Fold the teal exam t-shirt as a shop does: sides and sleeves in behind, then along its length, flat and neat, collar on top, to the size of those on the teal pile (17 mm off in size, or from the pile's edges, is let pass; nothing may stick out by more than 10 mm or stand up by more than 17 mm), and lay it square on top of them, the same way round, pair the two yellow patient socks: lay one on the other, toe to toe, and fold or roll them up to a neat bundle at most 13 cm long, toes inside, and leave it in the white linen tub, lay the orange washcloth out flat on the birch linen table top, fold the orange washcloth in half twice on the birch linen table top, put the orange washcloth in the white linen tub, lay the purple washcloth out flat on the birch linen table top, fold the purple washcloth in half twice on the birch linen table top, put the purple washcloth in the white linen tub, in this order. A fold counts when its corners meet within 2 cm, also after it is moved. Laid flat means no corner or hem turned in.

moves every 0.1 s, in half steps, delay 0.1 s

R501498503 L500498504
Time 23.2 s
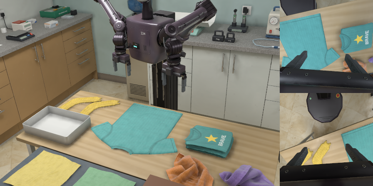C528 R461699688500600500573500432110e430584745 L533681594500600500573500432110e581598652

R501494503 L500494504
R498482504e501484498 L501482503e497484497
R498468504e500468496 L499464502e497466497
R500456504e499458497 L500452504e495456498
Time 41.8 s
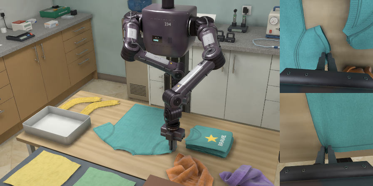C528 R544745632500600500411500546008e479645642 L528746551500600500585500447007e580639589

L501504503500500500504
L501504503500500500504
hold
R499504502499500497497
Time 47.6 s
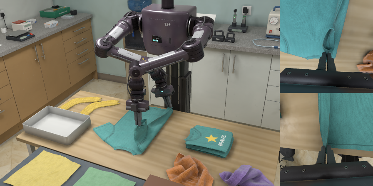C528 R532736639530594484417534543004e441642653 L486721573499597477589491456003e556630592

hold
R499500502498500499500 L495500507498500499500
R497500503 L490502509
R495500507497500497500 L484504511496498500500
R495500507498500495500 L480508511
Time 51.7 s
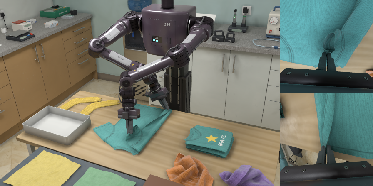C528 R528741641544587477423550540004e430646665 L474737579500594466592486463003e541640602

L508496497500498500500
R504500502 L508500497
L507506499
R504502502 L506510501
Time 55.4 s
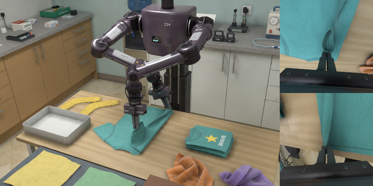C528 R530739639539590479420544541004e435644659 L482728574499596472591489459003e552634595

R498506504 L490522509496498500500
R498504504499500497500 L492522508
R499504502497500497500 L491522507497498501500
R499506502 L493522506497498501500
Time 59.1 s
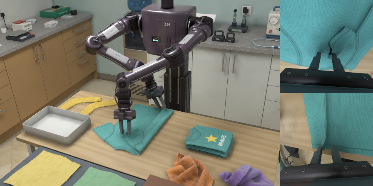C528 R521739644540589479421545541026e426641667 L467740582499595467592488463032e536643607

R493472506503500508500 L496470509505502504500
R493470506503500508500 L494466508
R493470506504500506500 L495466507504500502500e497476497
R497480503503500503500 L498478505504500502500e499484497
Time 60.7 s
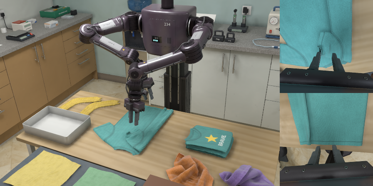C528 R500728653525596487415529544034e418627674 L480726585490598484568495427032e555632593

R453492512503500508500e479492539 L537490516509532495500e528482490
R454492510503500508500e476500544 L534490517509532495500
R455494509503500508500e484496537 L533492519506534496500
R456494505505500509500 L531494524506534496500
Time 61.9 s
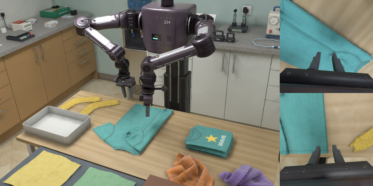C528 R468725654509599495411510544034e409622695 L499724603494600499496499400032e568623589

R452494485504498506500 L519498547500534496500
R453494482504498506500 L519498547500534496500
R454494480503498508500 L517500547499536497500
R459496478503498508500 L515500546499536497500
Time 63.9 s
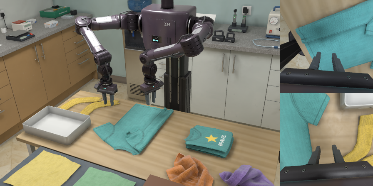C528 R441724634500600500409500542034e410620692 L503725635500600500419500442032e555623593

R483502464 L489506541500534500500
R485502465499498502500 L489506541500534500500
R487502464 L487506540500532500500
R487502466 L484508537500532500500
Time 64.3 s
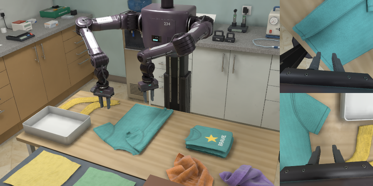C528 R437725626500600500409500540034e412620687 L501726644500600500406500465032e546623597

R486502468 L483508534500534500500
R488502468498498499500 L483508530500532500500
R489504469 L482508527500532500500
R490506472 L481508524502530501500
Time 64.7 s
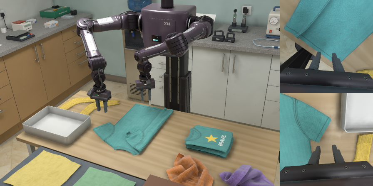C528 R434726619500600500408500540034e414621682 L496729651500600500401500490032e538624602

R490508472 L481508524502528501500
R490510472500498500500 L480510522499528502500
R490512474 L480512522499528502500
R491516476 L480514522500526500500e481520518
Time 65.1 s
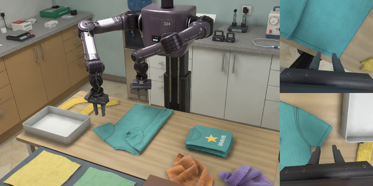C528 R431728612500600500408500539034e417622676 L491731656500600500401500512032e532625606

R493520477 L480514520500526500500e487536516
R493520477 L481514518500526500500e493540512
R493520475499498502500 L483516519499526502500e489528515
R496522479 L483516519499524502500e485522520
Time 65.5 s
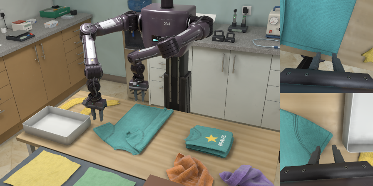C528 R428733607500600500408500539034e420625671 L486734660500600500405500532032e529631610

R495522481 L481516518500524500500e488524519
R496516485 L485510515500518500500e495524511
L495504507
hold
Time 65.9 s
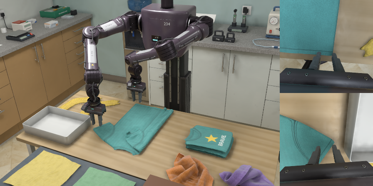C528 R427737602500600500408500538034e424629667 L482738664500600500411500546032e526636614

hold
hold
hold
R523492493
R542486483499502497500
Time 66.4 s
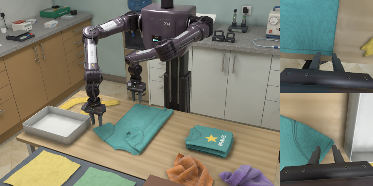C528 R427737602500600500407500538034e424629667 L483738664500600500411500546032e526637614

R553482478500502496500
R555482478500504496500e522494479
R558482477498504495500
R558484477498502495500
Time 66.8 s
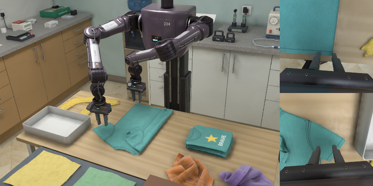C528 R437734598503600499408503540034e427628663 L483738663500600500411500546032e526636614

R560488478498502495500
R561490476497504497500
R561494476497504497500
R563496475498502495500
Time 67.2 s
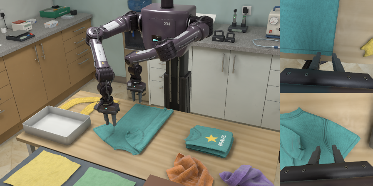C528 R448732593506600498409507541034e431628659 L483738663500600500411500546032e526636614

R568498473498502495500
R571502472496502494500
R571502472496504494500
R568502475498504495500
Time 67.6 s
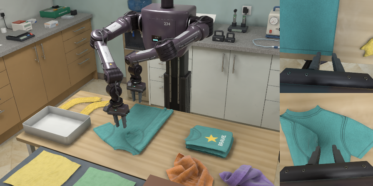C528 R464732586510599495411511543034e437631654 L483738663500600500411500546032e526636614

R557506479498502495500
R545506482496502494500
R529510489
R517516496
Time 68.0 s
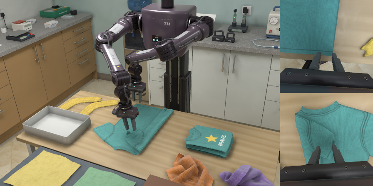C528 R477733581515599493412516545034e444634650 L483738663500600500411500546032e526636614

R509520500
R504522500
R504520502
R498516504
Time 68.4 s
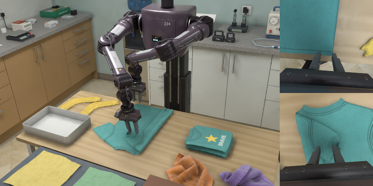C528 R479738580515599493412517545034e447637649 L483738663500600500411500546032e526636614

R493514506
R491514507
R488510508
R487508510
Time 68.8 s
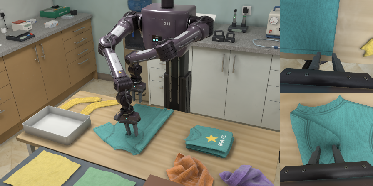C528 R477741580515599493412517545034e447639649 L483738663500600500411500546032e526636614

R484508511
R486506511
R492502508
hold
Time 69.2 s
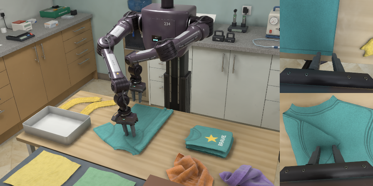C528 R474743582515599493412517545034e445639651 L483738663500600500411500546032e526636614

hold
R499488502 L502500501
R497478503 L502502501
R493474506501500503500 L501502503
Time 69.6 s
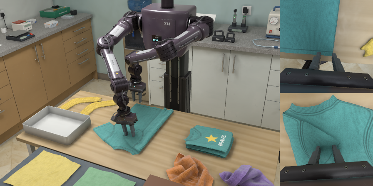C528 R473743582515599493412517545034e444639651 L483738663500600500411500546032e526636614

R490474509 L501502503
R485476509501500503500 L501502503
R482480512501500503500 L502504501
R472486514502500505500 L504504502
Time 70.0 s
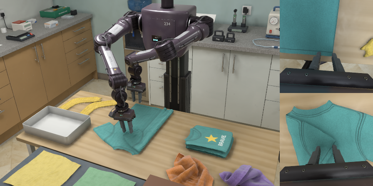C528 R470737583513599493412515545034e441635652 L482738664500600500411500546032e526637615

R462492518502498505500e487484505 L504502502
R448496525502496505500 L502502501
R435496533502496505500 L502502501e509514495
R427496538504496506500 L501502503e511520496
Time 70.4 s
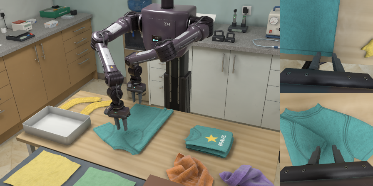C528 R462736587510599495411511544034e436632655 L482739664500600500411500546032e526638615

R422496538504496506500 L503504503500502500500e508518497
R423496536504496506500 L504504502
R428496534503496508500 L502504501
R439498530501496507500 L502504501
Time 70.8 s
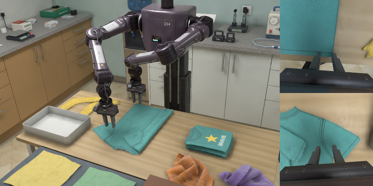C528 R444735595506600498409506542034e429629661 L482740664500600500411500546032e527641615

R452498525502498505500 L502504501
R464502517503498503500 L502504501
R473510512501498503500 L504506502
R479518513 L504506500
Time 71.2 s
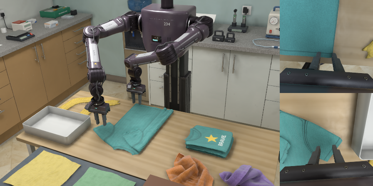C528 R433735600502600499408502539034e425628665 L482742664500600500411500546032e527642615

R483520510501498503500 L504506502
R486522507 L502506501
R491524507 L502506501
R493522506 L502504501
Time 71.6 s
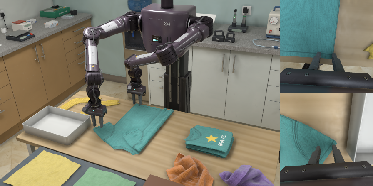C528 R428740602501600500408501538034e425630666 L482743664500600500411500547032e527643615

R497516501 L502504501
R501508503 L502502501
R503502503
R504498502
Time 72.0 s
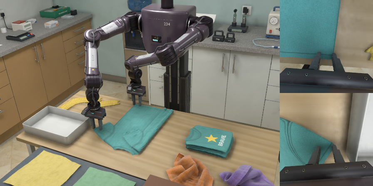C528 R427744603501600500408501538034e425633665 L482744664500600500411500547032e527643615

hold
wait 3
R504496502
hold
hold
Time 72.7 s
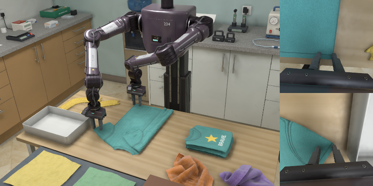C528 R427744603501600500408501538034e425633665 L482744664500600500411500547032e527643615

hold
R502500501
R502502501 L502502501
R504502502
R504502502 L504502502
R504502502 L504502502500500500497
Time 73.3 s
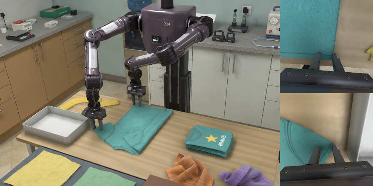C528 R427745603501600500408501538034e426633665 L482745664500600500411500546032e527643616

R504502502 L504502502500500500508
R502502501
L502500501
R504504502 L502502501
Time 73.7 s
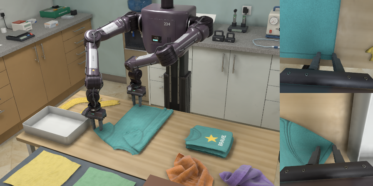C528 R427745603501600500408501538034e426633665 L482745664500600500411500546032e527644616

hold
L503502499
hold
L502504501
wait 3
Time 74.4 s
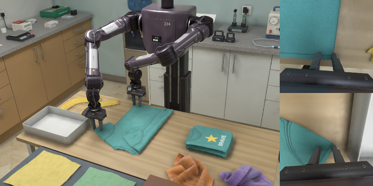C528 R427745603500600500408500538034e426633665 L482746664500600500411500547030e527644616

R502504501500500500495 L503502499502500501495
hold
L503504499
hold
R503504503500500500495 L502504501499500502495
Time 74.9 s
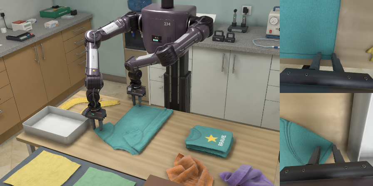C528 R427745603500600500408500538029e426634664 L482746664500600500412500547027e527644616

hold
R503504503500500500495 L502504501500500500495
hold
R501504503500500500495 L502504501499500502495
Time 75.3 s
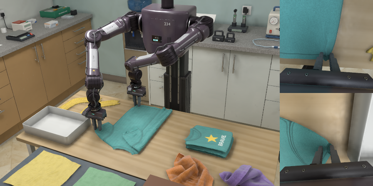C528 R427745603500600500408500538020e426633664 L482746664500600500411500547017e527644616

hold
R501504503500500500495 L502504501502500501496
hold
R503504503500500500497 L502504501500498500497
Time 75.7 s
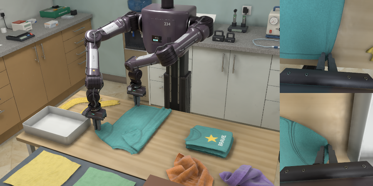C528 R427745603500600500408500538010e426633664 L482746664500600500412500547007e527644616

hold
R501504503500500500497
hold
hold
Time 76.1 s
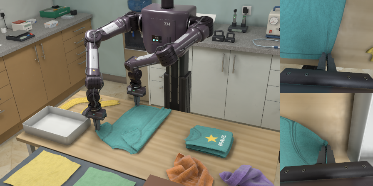C528 R427745603500600500408500538003e426633665 L482746664500600500411500546004e527644616

hold
hold
R501504503500500500504 L502502501
hold
L502504501
hold
hold
R501506503
hold
hold
R501504503
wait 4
R503498503 L502502501501500503500
R503490503499502502500 L502498501502500505500
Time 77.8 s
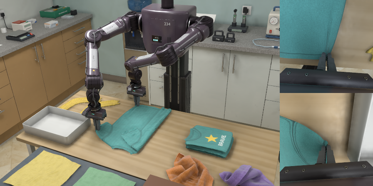C528 R427745603500600500407500538003e426633665 L482746664500600500411500546004e527644616

R504482502498502504500 L503496499502500505500
R506476501498502504500 L504494500502500505500
R507474499498502504500 L506492501502500505500
R507474499498502504500 L504490500502500505500
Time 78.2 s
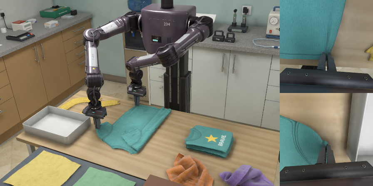C528 R428742603499600499408499539003e425631666 L482745664497600502411497546004e529644614

R510472498498502504500 L504490500502500505500
R512472497498502504500 L504490500502500505500
R516472494497500503500 L507490499504500506500
R520470494497500503500 L510488498504500506500
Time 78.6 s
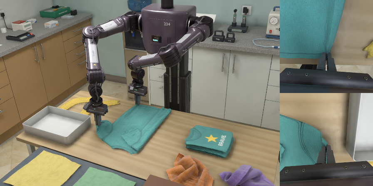C528 R429737602496600498409497540003e424628667 L483743664493600503412493546004e531643611

R523470493498502504500 L512488499504500506500
R524472491498502505500 L511490496504500506500
R527472488498502505500 L511490496504500506500
R530474487498502504500 L513490495503500508500
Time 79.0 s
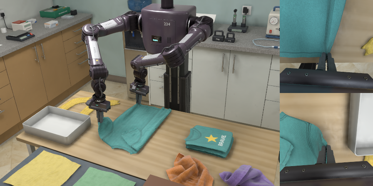C528 R433730600493600495409496541003e424625666 L485741663489599506412487546004e536642607

R534474487498502504500 L515490496503500508500
R534476487498502504500 L516492494504500506500
R538478484496502505500 L516492494504500506500
R540482483496504505500 L516492494503500508500
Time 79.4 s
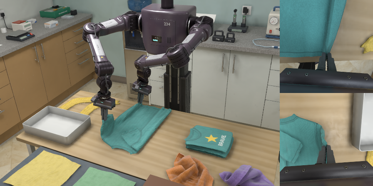C528 R440725596490599494410494543003e426623663 L487739661484598509413481545004e541641602

R542486483498504505500 L516494494503500508500
R541488481 L518496493503500508500
R544492480498502504500 L518496495503500508500
R543496482498502505500 L518496495503500508500
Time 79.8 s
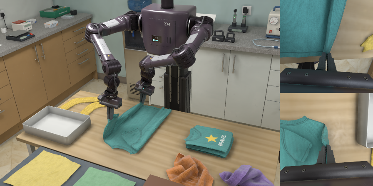C528 R448722592487599492411492545003e431622659 L490737660478597511414476545004e548640598

R543498482496502505500 L517496492504502506500
R542500483496502505500e534502473 L516498494506500507500
R540504483496502505500e537504470 L516500494505500509500
R538508482498504505500 L518500495503500508500
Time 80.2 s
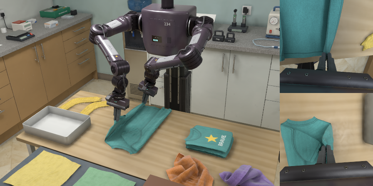C528 R458722587484598490412490547003e437623653 L494737658473595514415470544004e555640595

R538512484498504504500 L515502496503500508500
R535512485497502503500 L513504495503500508500
R530516487496502505500 L512504497504500506500
R529520489498502505500 L512504499504500506500
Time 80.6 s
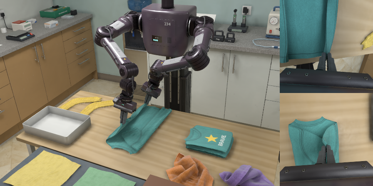C528 R466724583480597489413488549003e445625648 L497737656468593516417464543004e563640592

R526520490498502504500 L510506498503500508500
R524520491497502503500 L509506495503500508500
R518522493496502505500 L508506497504500506500
R516522494 L507508499502500505500
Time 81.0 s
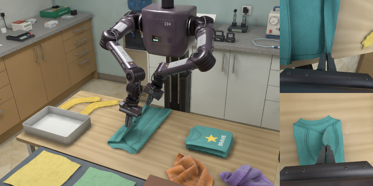C528 R471729580477597488415486550003e453629645 L499739655463591519419458542004e570641591

R514524497498502504500 L504508500502500505500
R510522498498504504500 L504506502502500505500
R510522498497502503500 L504506502502500505500e512500499
R507520499497502503500 L504506502504500506500
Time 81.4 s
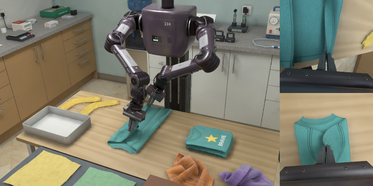C528 R475735579474596487416485552003e458633643 L500741654460589521421455541004e574643591

R504520502498502504500 L502506501
R502520501 L499506502503500503500
R502518501499502502500 L499506502502500505500
R501514503 L502506501e520514504
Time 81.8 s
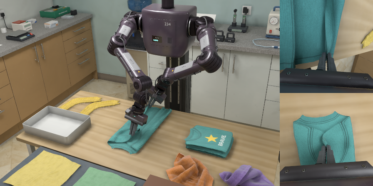C528 R476740578472595486417483553003e462637643 L501742654457587523423451540004e576643591

R501508503497500501500
hold
hold
hold
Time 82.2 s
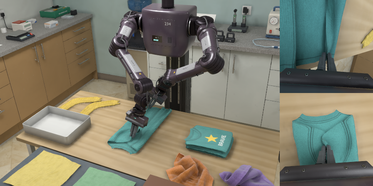C528 R476742578471595485417483554003e463638643 L501743654455586523423450540004e579645591

R498498504
L498500504
L496500505
hold
